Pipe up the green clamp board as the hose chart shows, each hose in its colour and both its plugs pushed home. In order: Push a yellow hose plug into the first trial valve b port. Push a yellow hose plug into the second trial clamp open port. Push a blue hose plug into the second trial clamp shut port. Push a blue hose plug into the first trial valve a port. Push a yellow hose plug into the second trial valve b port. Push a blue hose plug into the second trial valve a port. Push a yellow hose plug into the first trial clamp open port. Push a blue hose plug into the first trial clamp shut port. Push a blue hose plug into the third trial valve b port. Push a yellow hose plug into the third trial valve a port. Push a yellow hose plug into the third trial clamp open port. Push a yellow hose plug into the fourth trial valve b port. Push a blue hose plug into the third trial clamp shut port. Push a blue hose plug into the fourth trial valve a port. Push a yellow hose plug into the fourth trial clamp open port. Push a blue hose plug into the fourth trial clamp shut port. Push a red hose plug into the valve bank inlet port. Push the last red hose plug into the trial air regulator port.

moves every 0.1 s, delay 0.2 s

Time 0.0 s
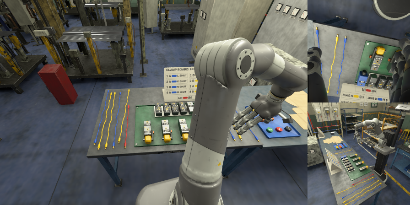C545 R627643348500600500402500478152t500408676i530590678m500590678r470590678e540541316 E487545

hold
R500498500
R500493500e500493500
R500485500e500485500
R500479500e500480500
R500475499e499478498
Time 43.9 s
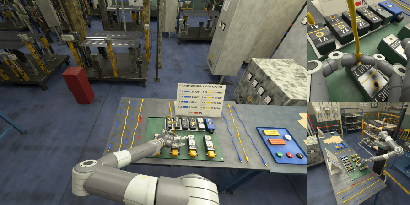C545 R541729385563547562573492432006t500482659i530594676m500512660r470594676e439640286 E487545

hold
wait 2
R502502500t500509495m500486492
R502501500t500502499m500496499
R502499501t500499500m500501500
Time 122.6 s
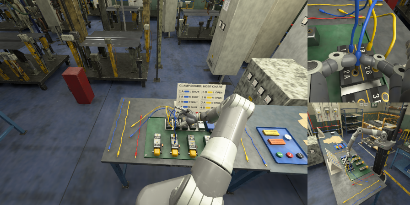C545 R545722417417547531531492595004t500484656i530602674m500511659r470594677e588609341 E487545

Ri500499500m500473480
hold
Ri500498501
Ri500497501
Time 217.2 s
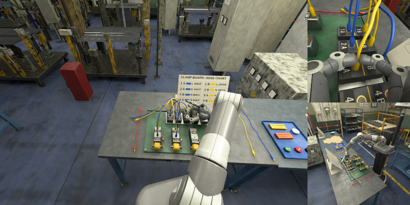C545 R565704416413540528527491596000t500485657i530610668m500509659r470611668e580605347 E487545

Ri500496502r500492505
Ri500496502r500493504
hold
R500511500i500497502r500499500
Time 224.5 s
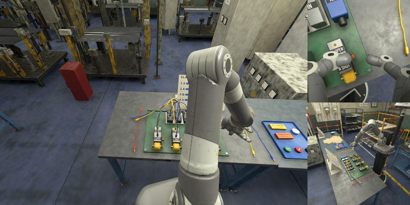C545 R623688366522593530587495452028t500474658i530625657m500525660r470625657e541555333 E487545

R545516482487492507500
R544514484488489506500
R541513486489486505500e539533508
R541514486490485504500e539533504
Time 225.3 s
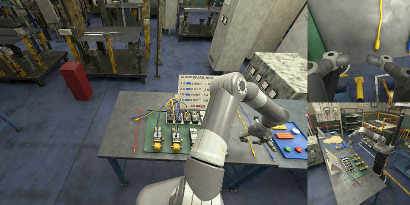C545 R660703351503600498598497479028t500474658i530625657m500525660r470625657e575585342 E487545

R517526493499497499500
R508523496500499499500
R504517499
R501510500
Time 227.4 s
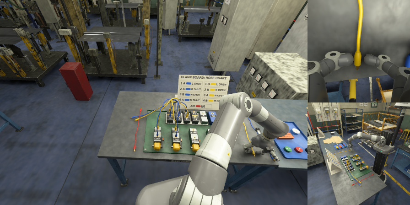C545 R671726347505600494597494478018t500478658i530625657m500520660r470625657e585603342 E487545

Rt500503500m500495500
Rt500504500m500495500
Rt500504500m500495500
Rt500505496i500498501m500490494r500498502
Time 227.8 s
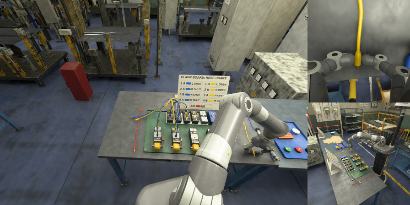C545 R671726347505600494597494478010t500481658i530625657m500514660r470625657e585603342 E487545

Rt500512492i500495504m500479486r500495505
Rt500517488i500493506m500472478r500491507
Ri500492506m500473480r500491507
Rt500518489i500492506m500472480r500492506
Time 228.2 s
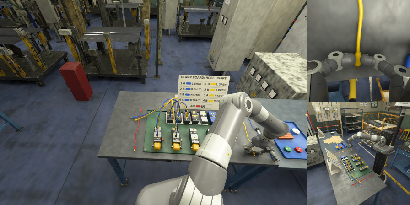C545 R671726347505600494597494478005t500483657i530621660m500511659r470621660e585603342 E487545

Rt500518490i500492506r500492506
Ri500492505m500471480r500492506
Rt500518489i500492505r500492505
Ri500492505r500492505
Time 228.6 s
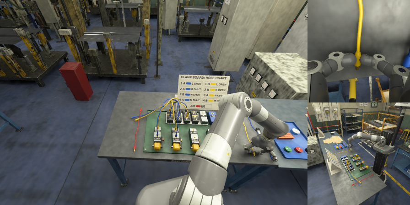C545 R671725347505600494597493478004t500484657i530612667m500512659r470615665e585603342 E487545

Ri500492505r500492505
R499502501i500492505r500492505
hold
Rr500492505
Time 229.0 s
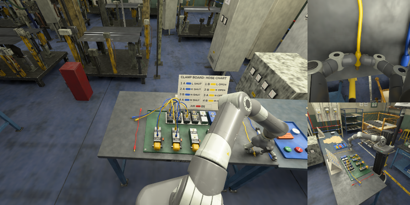C545 R672725346506600493597492478004t500484657i530605672m500511659r470612667e584603342 E487545

hold
Ri500496502r500492505
R498501501
R498491498
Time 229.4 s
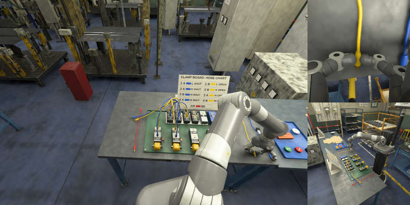C545 R672725347507600493597492478004t500484657i530603673m500511659r470611668e584603342 E487545

R498479494i500496502r500492505
R500465489i500497501m500470479r500492505
R500456485501500501500i500497501r500493504
R501451483502500500500e493464490
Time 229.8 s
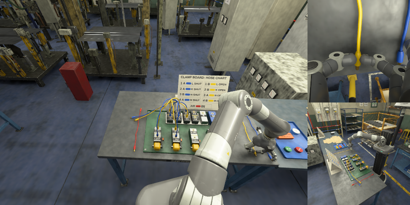C545 R671719345505600494597493478004t500484657i530600675m500511660r470603672e583596341 E487545

R502450480503500500500i500497501r500498501e494464488
R502450478503500500500
R503450477504500500500
R504451476504499500500
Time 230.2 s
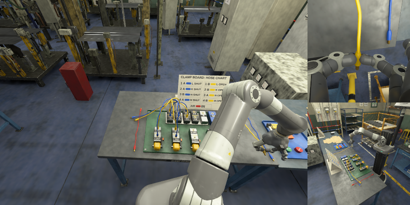C545 R672698337506600498597493478004t500484657i530596676m500511660r470598675e580579335 E487545

R505451475505499500500
R505452474505500500500
R506452473506500499500
R506453473507500499500
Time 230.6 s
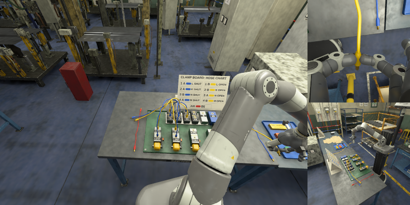C545 R673676326508600505597494478004t500484657i530595676m500511660r470598675e578563324 E487545

R506453473507500499500
R507454473507500499500e498478472
R506454473508500499500e498481472
R506453473509501499500
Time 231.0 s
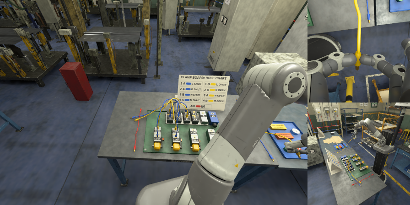C545 R676655315510598515597493478004t500484657i530595676m500511660r470598675e577551311 E487545

R506453473510501499500
R506452476510502498500
R503452483511503498500
R496454500510506497500
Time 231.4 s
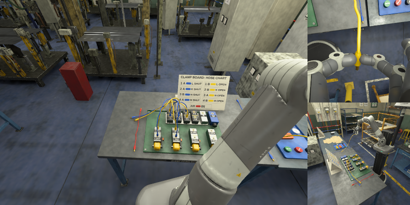C545 R679634303513595529597494476004t500484657i530595676m500511660r470598675e575543298 E487545

R489461517509508497500
R482478533506510498500
R478494543504511499500
R477506547502511499500e465490505
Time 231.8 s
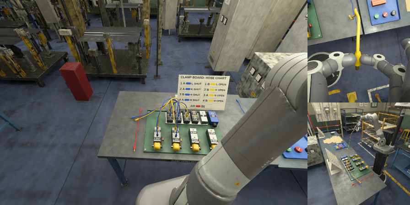C545 R676615306521589540593494465004t500484657i530595676m500511660r470598675e564535292 E487545

R475512547501510499500e468493506
R474517546501510499500e470495505
R474519543502511498500e472497506
R473522541502511498500e473498507
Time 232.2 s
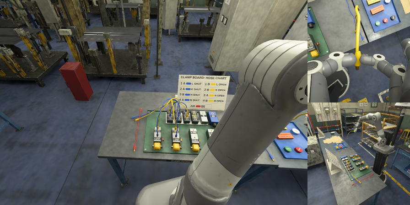C545 R666619326529588539586494450004t500484657i530595676m500511660r470598675e549532294 E487545

R471524540502512498500e474500509
R470526539503512497500e473502513
R469527537503512496500
R469529534503512496500
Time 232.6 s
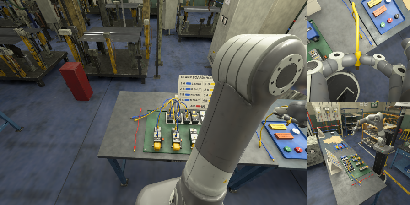C545 R654629344538585535576493435004t500484657i530595676m500511660r470598675e537532299 E487545

R468530532504512495500
R467531531504511495500
R465532529504510494500
R465533528504510493500
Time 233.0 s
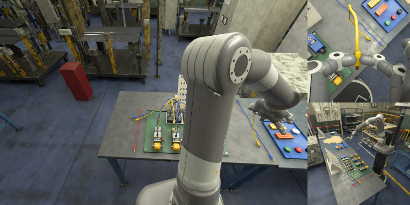C545 R641642359550581532562493422004t500484657i530595676m500511660r470598675e524537309 E487545

R464533526504509493500
R463534524504507493500
R463534521504505493500
R463533519504503493500e495509511
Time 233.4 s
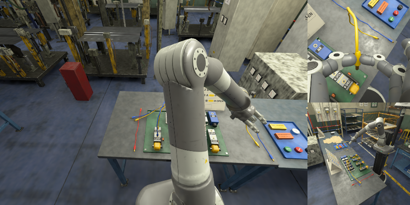C545 R626656371562573528549492413004t500484657i530595676m500511660r470598675e513544318 E487545

R461532519504501492500e487516516
R457533519504497492500e488517517
R458532515504494492500e488518517
R459532511504490493500e487521518
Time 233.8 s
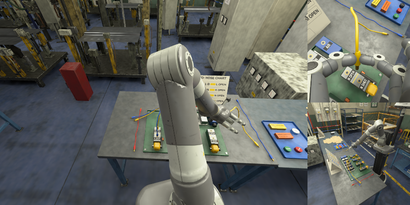C545 R609671380571564530545491411004t500484657i530595676m500511660r470598675e509550324 E487545

R458532509505487493500
R460532507505485494500
R464531505504485495500
R472530502504487496500
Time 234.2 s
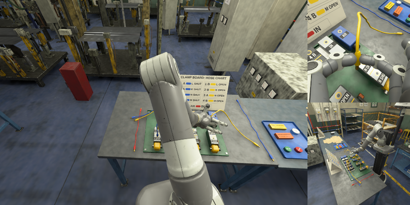C545 R590685385572554545557491419004t500484657i530595676m500511660r470598675e502561333 E487545

R480528501503489497500
R488524501502492499500
R494519500501496500500
R498510499500498500500
